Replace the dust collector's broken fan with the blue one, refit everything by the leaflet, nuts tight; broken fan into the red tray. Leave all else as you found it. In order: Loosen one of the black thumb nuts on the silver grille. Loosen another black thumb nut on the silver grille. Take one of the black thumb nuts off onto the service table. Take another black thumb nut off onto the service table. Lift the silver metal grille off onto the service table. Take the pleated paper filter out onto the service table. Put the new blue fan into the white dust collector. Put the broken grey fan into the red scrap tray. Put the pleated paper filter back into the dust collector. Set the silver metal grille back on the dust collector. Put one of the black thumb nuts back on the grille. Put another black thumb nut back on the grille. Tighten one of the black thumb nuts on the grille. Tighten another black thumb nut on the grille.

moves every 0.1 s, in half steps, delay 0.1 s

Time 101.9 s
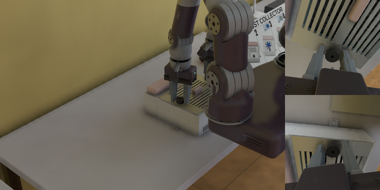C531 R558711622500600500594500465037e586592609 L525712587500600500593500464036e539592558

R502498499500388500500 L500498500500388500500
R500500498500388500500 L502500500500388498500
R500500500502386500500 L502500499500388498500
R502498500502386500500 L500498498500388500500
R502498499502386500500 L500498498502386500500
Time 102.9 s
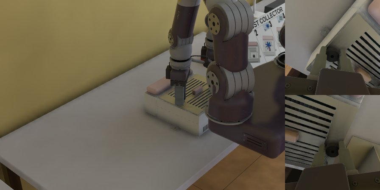C531 R558711622500600500523500597027e586592609 L525711587500600500524501597026e539592558

R502500500500548500500 L500500500500548500500
R502500500500592500500 L500500500500592500500
R502500500500610500500 L500500500500610500500
R502500500500614500500 L500500500500614502500
R502500500498614500500 L500500500500614502500
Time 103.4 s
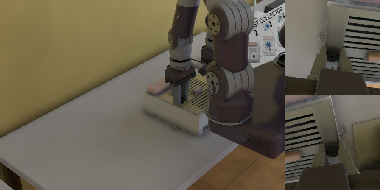C531 R558711622500600500585500552027e586592609 L525712586500600500586500551026e539592558

R502500500498614500500 L500500500500612502500
R502500500498614500500 L500500500500614502500
R502500500500614500500 L500500500500614502500
R502500500500612500500 L500500500500612502500
R502500500498612501500 L500500500499612504500
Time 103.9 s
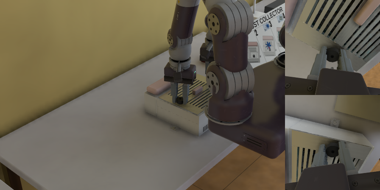C531 R558711622500600500591500458027e586592609 L525712586501600500591499458026e539592558

R502500500500612502500 L500500500499612504500
R502500500500612500500 L500500500500612502500
R502500500498612500500 L500500500500612500500
R502500500500606500500 L500500500500604500500
R502500500500566500500 L500500500502564500500
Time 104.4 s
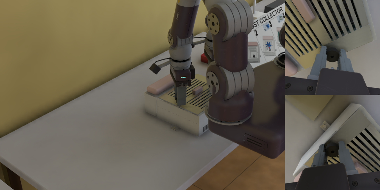C531 R558711622500600500507500400027e586592610 L525712587500600500506500400026e539592559

L500500500502522500500
hold
hold
R502500500500500500510 L500500500500500500510
hold
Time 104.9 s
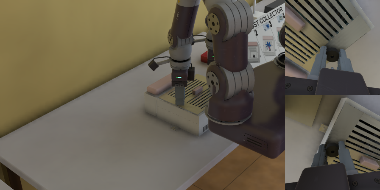C531 R558711622500600500487500401027e586591609 L525712587500600500487500401026e539592559

hold
L502498499
R500498498500472500500 L502498499502474500500
R500498498500428500500 L502498499502428500500
R500498498500398500500 L500498498500396500500
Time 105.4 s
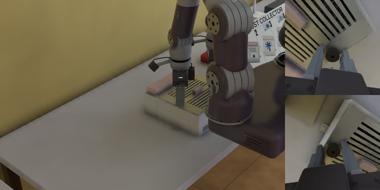C531 R558711622500600500503500400037e586592610 L525712587500600500502500400036e539592558

R500498498502388500500 L500498498500388500500
R500498500502386500500 L500500500500386500500
R502498499500386500500 L502500499500386498500
R502500499500388500500 L502498499500388498500
R500500498502388500500 L500498498500388500500
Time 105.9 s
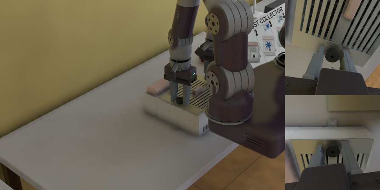C531 R558711622500600500594500465037e586592610 L525712587500600500593500464036e539592558

R500498500502386500500 L500498500500388500500
R502498500500386500500 L502500499500388498500
R502498499500388500500 L502500499502386499500
R500500498502388500500 L500498498500386500500
R500500498502388500500 L500498498500388500500
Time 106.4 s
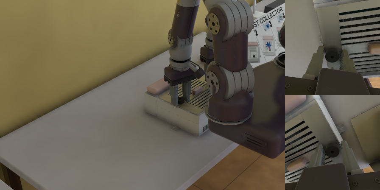C531 R558711622499600500575501566037e586592609 L525712587500600500575500566036e539592558

R502498499502388499500 L502500500500388500500
R502498499500414498463 L502498500502414499464
R500500500500460500500 L500498498502460500500
R500500500500490500500 L500498498500490500500
hold
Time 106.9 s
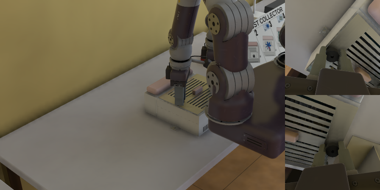C531 R558711622500600500523500597026e586592609 L525712587500600500523500597027e539592558

R500500500500526500500 L500500500500528500500
R500500500500572500500 L500500500500574500500
R500500500500604500500 L500500500500602502500
R500500500500612502500 L500500500500612502500
R500500500500612502500 L500500500500612502500
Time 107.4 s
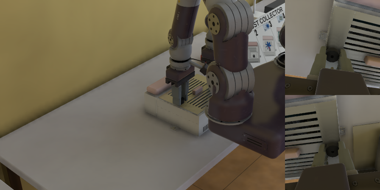C531 R558711622500600500579500561026e586592609 L525712587500600500580500560027e539592558

R502500500498614500500 L500500500500612502500
R502500500498614500500 L500500498500614502500
R502500500498614501500 L500500498500614502500
R502500500500612502500 L500500500499612504500
R502500500500612500500 L500500500499612504500
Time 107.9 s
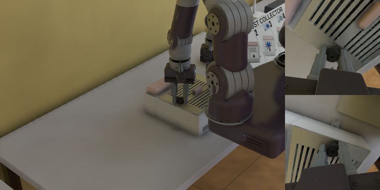C531 R558711622500600500595500468025e586592610 L525712587501600500595499468027e539592558

R502500500500612502500 L500500500500614502500
R502500500500612502500 L500500500501614502500
R502500500500614500500 L500500500501612502500
R502500500500614500500 L500500500501612502500
R502500500500586500500 L500500500501586502500
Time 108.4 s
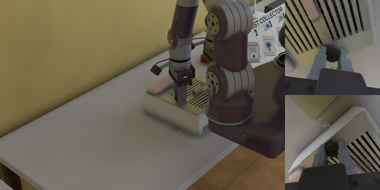C531 R558711622500600500516500401025e586592610 L525712587501600499516499401027e539592559

R502500500500540500500 L500500500501540502500
L500500500501510502500
hold
hold
R502500500500498500511 L500500500500500500510
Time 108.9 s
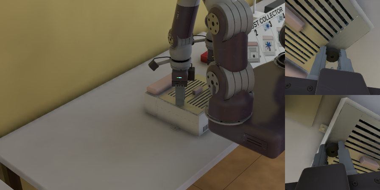C531 R558711622500600500487500401025e586592610 L525712587500600500487500401027e539592559

hold
hold
R500498498
R500498498500474500500 L500498498502474500500
R500498498500428500500 L500498498502428500500
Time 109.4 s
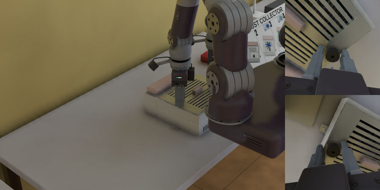C531 R558711622500600500496500400036e586592610 L525712587500600500495500400037e539592559

R500498498500398500500 L502498499500398500500
R502498499502390500500 L502498499500388500500
R502500500502388500500 L500498500500386500500
R500500498500388500500 L500500498500388498500
R500498498500386500500 L502500499500388498500
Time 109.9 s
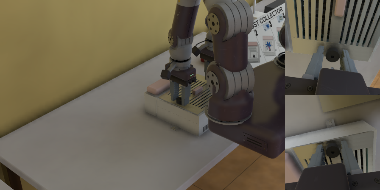C531 R558711622500600500577500437036e586592609 L525712587500600500577500437037e539592559

R500498500500386500500 L502498499500388500500
R502498500500388500500 L502498499500388500500
R502498499500388500500 L500498500502388500500
R502500499502388500500 L500500500502388500500
R500500498502388500500 L502500499500388498500
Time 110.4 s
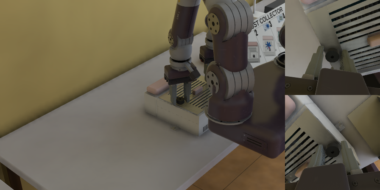C531 R558711622500600500592500539036e586592610 L525712587499600500593501538037e539592558

R500498498500386500500 L502498499500386498500
R500498498500388500500 L500498498500388500500
R502500499502412500464 L500498498500412500463
R502500499502458500500 L500500498502458500500
hold
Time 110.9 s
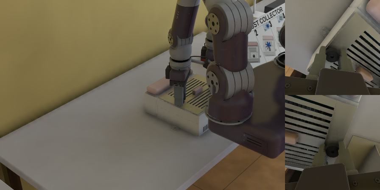C531 R558711622500600500524500597026e586592610 L525712587500600499525501597027e539592559

hold
R502498500500528500500 L502500500500526500500
R502498500498572500500 L502500500500572500500
R502498500498602500500 L500500500500604500500
R502498500498612500500 L500500498500612500500
